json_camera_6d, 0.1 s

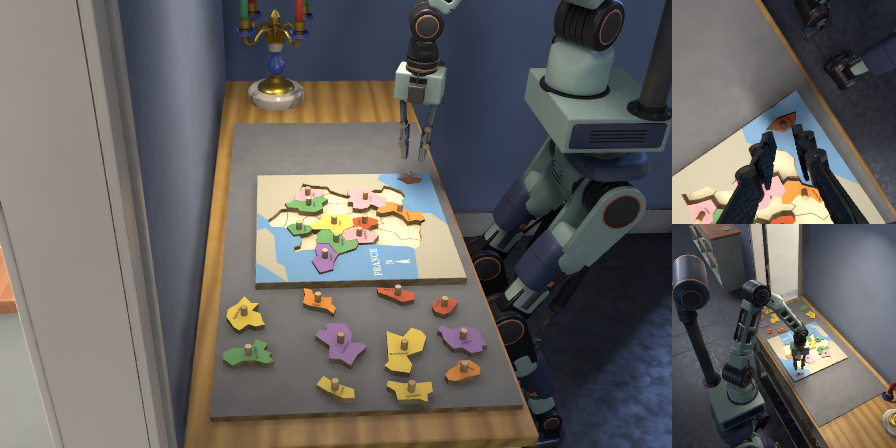R 167 -160 1597, -3 83 55, 96 17 -21, 25. Base. Camera 1650, 3 -83 -55
{"arm": {"position": [0.167, -0.160, 1.597], "rotation": [0.264, -0.529, 0.806, 0.964, 0.168, -0.205], "gripper": 0.025}, "base": [0.000, 0.000, 0.000]}

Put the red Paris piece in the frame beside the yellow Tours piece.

{"arm": {"position": [0.167, -0.160, 1.597], "rotation": [0.264, -0.530, 0.806, 0.964, 0.169, -0.205], "gripper": 0.024}, "base": [-0.001, 0.004, 0.000]}
